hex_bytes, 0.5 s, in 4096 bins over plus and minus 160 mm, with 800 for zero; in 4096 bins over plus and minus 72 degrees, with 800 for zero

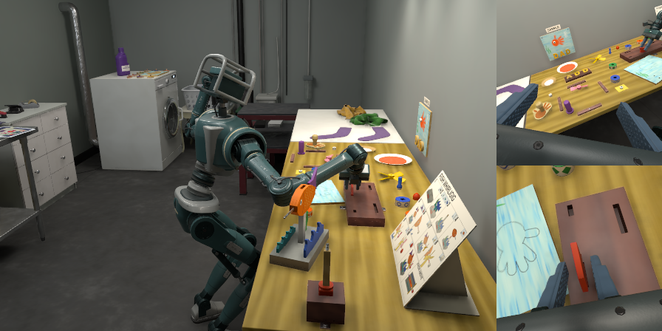R 397 644 1622, 9 82 57, 99 0 -16, 32. L -37 368 2298, 89 27 -38, -46 44 -77, 110. Base. Camera 709, -1 32 95, 100 3 0

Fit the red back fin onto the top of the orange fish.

7C180285B800800800B4D800800800800800800000800800800
